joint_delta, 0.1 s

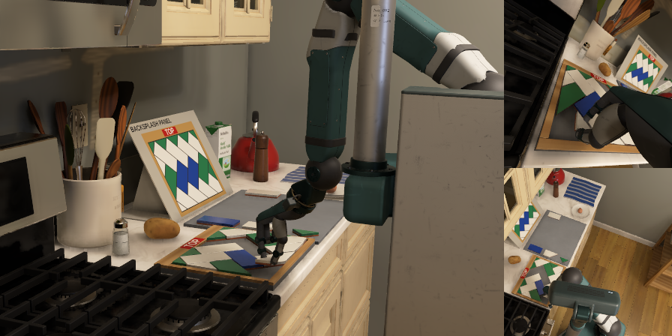R joints -70 50 130 -37 8, 194 421 52, -7 4 -100, 45 89 0, 7, tips 15 31 124, 16 61 126, 6 45 63. Torso joints 852. Base. Camera -1165 -19 540, 92 33 -20, 34 -94 3

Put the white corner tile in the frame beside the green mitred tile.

R460504522478502493t501509497i502489497m500500500 B500500500
